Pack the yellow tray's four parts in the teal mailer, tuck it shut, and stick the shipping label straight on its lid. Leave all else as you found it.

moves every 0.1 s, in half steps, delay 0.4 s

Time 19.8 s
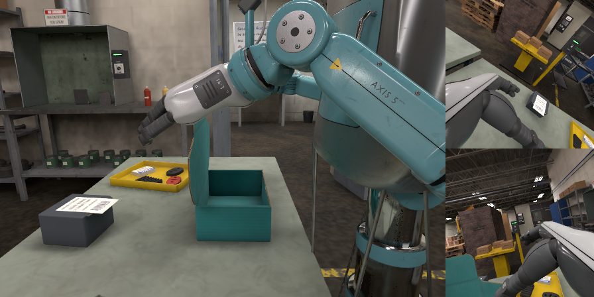C514 R509515496438539432422458547096t515488623i521606624m504606625e609518470 L483517368467542584583470548096t515512623i521394624m504394625e571529305

hold
B498498503
B494493509
B489485518
B483477527
B478470535
B474465543
B470459549
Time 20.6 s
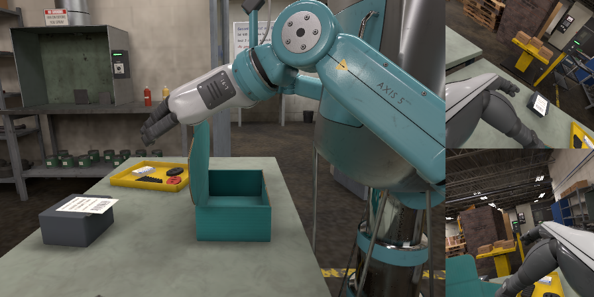C514 R508515496440539430421458545096t515488623i521606624m504606625e609518474 L486517368464542583581470550096t515512623i521394624m504394625e576529308

B467454555
B465450559
B463448562
B462446564
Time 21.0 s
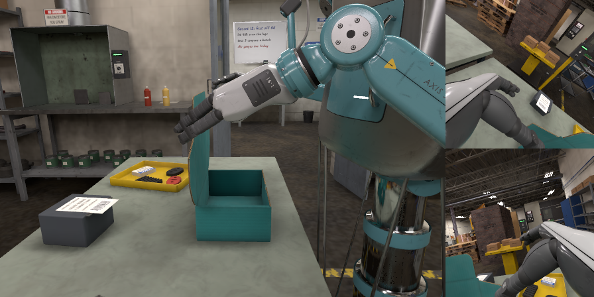C514 R506515501448539424416458536096t515488623i521606624m504606625e609518487 L498517371455542579575470559096t515512623i521394624m504394625e591529319

B462445565
B463446565
B464448563
B465450559
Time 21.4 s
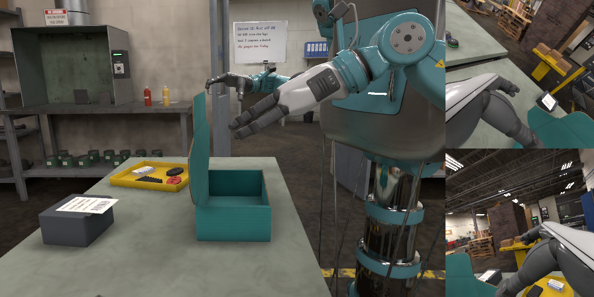C514 R501515508463539416411458519096t515488623i521606624m504606625e605518512 L517517379441542569563470572096t515512623i521394624m504394625e618529344

B467454555
B470459550
B474464543
B478470536
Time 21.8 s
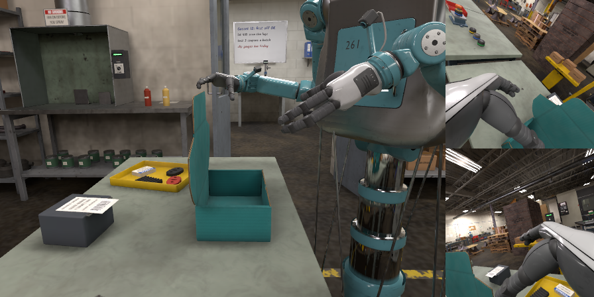C514 R494515515483539410409458499096t515488623i521606624m504606625e592518545 L538517392428542555546470584096t515512623i521394624m504394625e646529385

B483477528
B488485520
B493492511
hold
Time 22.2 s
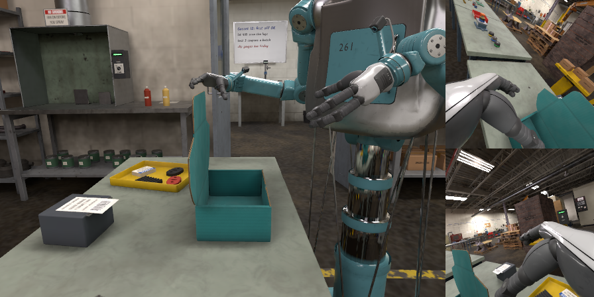C514 R488516518495539408410458487096t515488623i521606624m504606625e581518562 L548517403421542544534470589096t515512623i521394624m504394625e657529410

hold
hold
hold
hold
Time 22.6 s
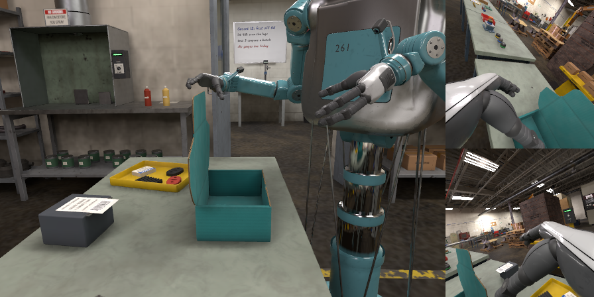C514 R486515519499539408411458483096t515488623i521606624m504606625e578518566 L552517406419542541530470591096t515512623i521394624m504394625e659529418

Rm500499500
Ri498500500m500488501
Ri496500500m500457488
Ri495500500m501442464
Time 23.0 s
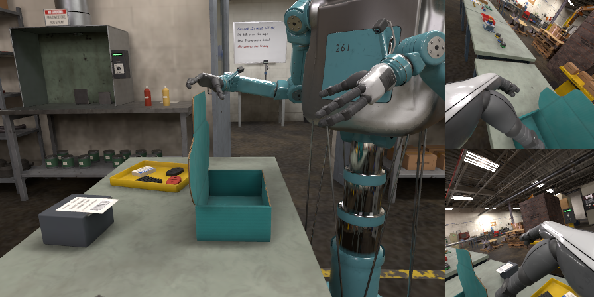C514 R486515519499539408411458483096t515488623i521606624m504606625e578518566 L551517406419542541530470591096t515512623i521394624m504394625e659529418

Rm502457455
Ri498500500m502481466
hold
Rm500498493
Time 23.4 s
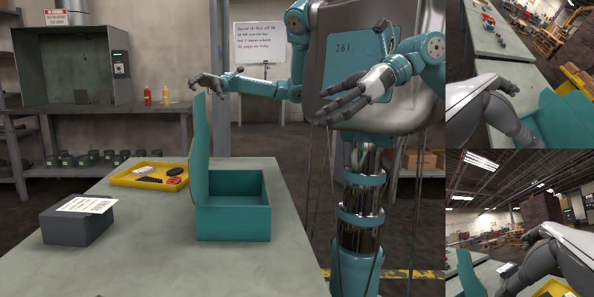C514 R486515519499539408411458483081t515488623i518606624m504563612e578518566 L551517406419542541530470591096t515512623i521394624m504394625e659529418

Rm500499495
R496506500503504498500t500505501i500495501 L497498499500502496500t500496501i500505501m500505500
R488516503508510493500t500510501i500490501 L488496496497506488500t500490501i500510501m500511500
R481528504513516490500t500512501i500488501 L478494495497510479500t500490501i500512501m500512500
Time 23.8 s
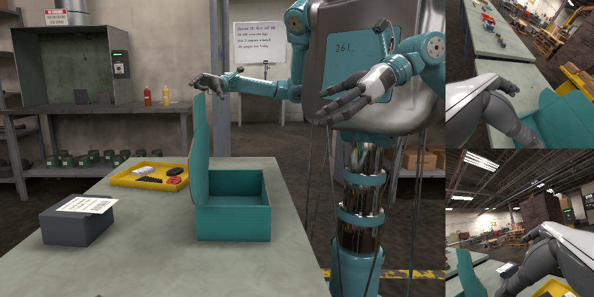C514 R486515519499539408411458483072t515488623i516605624m506544578e578518566 L551517406419542541530470591096t515512623i521394624m504394625e659529418

R473538505518520487500t500513500i500487500 L472492491496514470500t500488500i500512500m500512500
R468544505522524482500t500512500i500487500 L469490491497516467500t500488500i500511500m500512500
R468546505524526481500t500506500i500494500 L468488489497516467500t500496500i500501500m500501500
R468544505523526484500t500506500i500495500 L466488490493518474500t500483500i500510500m500506500
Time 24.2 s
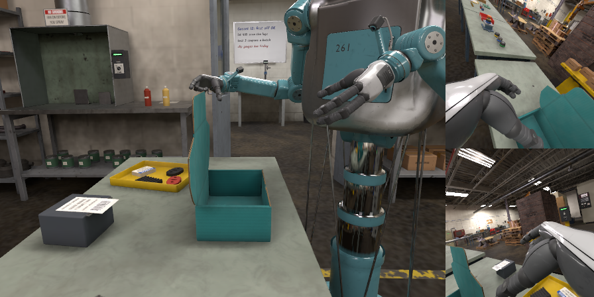C514 R485518519496543410408462486060t515495624i516597625m506543575e578518566 L550517405423548543531469590088t515505624i521403626m504402625e656529415

R468544505521526485500t500509500i500492500m500500499 L463490489489522493500t500497500i500503500m500503500
R468544505523526484500t500501500i500498500m500501500 L462492488486524511500t500487499i500508499m500506499
R468544505523526484500t500505500i500495500m500500499 L468494489485522521500t500504500i500498500m500501500
R466544506522526482500t500499500i500503500m500500501 L470492490484520528500t500504500
